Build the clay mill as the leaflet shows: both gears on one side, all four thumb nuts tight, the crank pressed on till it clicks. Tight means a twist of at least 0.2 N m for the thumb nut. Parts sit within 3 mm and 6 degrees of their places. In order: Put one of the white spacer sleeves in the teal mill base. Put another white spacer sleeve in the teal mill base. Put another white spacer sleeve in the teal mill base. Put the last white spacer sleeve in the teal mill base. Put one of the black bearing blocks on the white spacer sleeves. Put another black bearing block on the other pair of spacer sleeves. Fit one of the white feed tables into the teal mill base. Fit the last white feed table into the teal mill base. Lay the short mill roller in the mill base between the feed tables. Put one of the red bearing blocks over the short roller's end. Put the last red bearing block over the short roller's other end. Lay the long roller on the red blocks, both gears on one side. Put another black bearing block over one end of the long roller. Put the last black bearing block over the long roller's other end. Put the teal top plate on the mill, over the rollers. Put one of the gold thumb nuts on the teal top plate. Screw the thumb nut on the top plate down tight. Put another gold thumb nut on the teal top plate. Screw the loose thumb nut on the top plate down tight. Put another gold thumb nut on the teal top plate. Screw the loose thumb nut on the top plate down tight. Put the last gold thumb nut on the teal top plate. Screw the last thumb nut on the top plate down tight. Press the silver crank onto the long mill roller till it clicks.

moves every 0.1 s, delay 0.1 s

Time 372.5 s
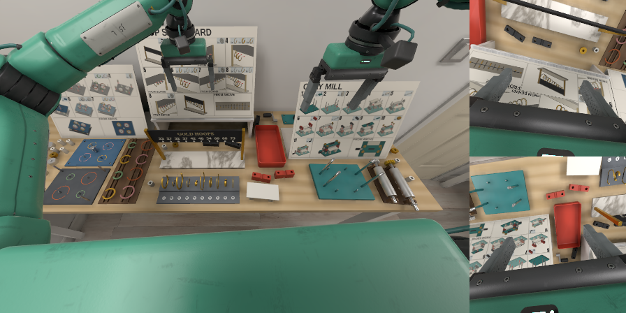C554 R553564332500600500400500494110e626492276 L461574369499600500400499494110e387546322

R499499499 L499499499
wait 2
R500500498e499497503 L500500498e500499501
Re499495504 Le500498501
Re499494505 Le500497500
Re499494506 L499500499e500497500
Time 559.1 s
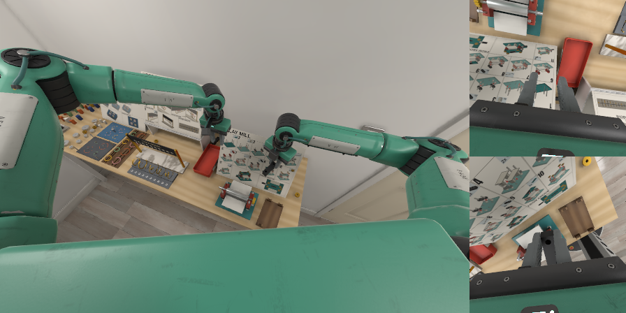C554 R532653338501600500576499435019e621591310 L476633363499600500408499539032e398544326

R465545479500483500500
R466545479500483501500
R467542479500483501500e472523508
R473535483501486501500
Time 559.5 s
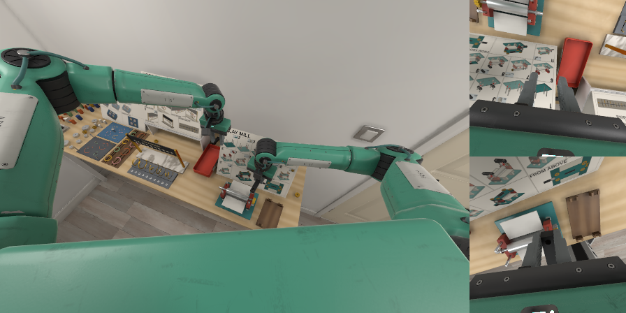C554 R518672330501600499590499456019e610602313 L476632363499600500408499539032e398544326

R480525488501490500500
R490513492500495500500
hold
R500499499
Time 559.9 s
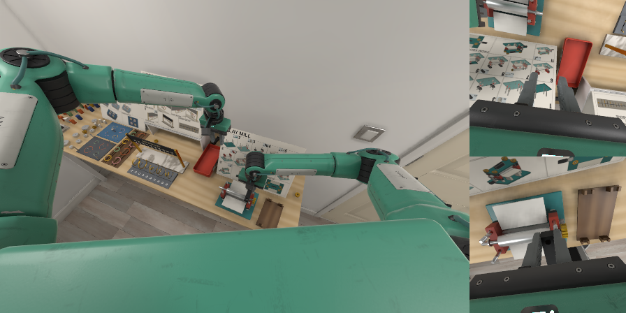C554 R514677327501600500592499462019e605606314 L476632363499600500408499539032e398544326

hold
hold
hold
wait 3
R507504498
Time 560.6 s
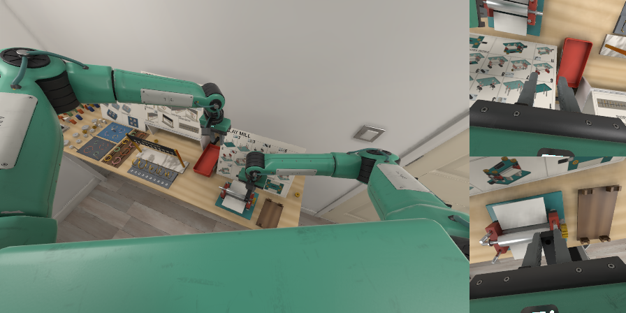C554 R514677327501600500592499461019e605606314 L476632363499600500408499539032e398544326

R513508496501501501500
R510508496
R504506497
R500506499
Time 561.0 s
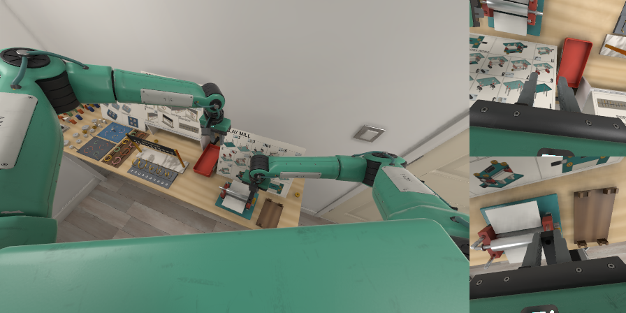C554 R518680327500600500592501461019e608607311 L476632363499600500408499539032e398544326

R499506500
hold
hold
hold
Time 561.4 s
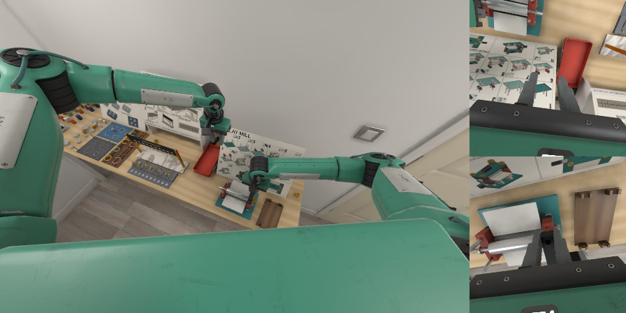C554 R518682327500600500592500461019e608607311 L476632363499600500408499539032e398544326

R500511499
R500523499
R500523499
R500517499
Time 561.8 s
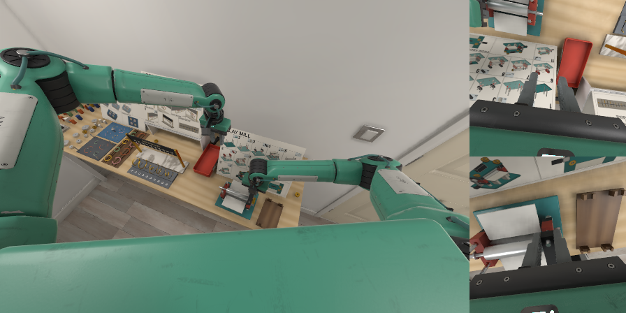C554 R518689327500600500592500461019e607610310 L476632363499600500408499539032e398544326

R499507499
R500502499500500500515
R500502499500500500513
hold
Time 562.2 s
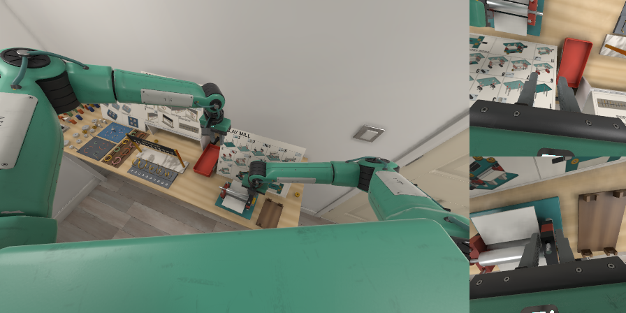C554 R518691327500600500592500461032e606611309 L476632363499600500408499539032e398544326

hold
R500496499
R500483498e501491506
R500468499
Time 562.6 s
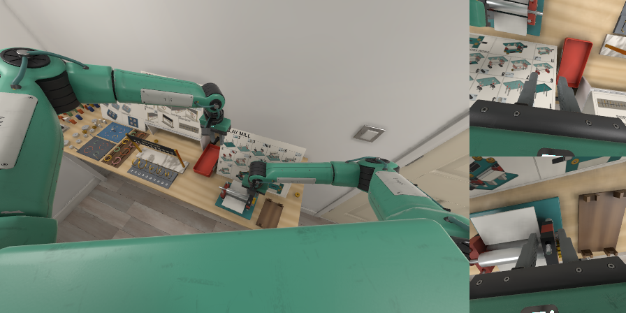C554 R518687327500600500592500461032e607610310 L476632363499600500408499539032e398544326

R500455499
R499450498
R499454498
R500464499
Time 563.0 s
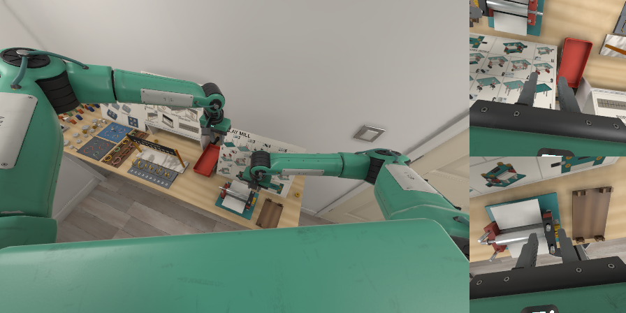C554 R518669327499600500592501461032e609603313 L476632363499600500408499539032e398544326

R500479499
hold
hold
hold
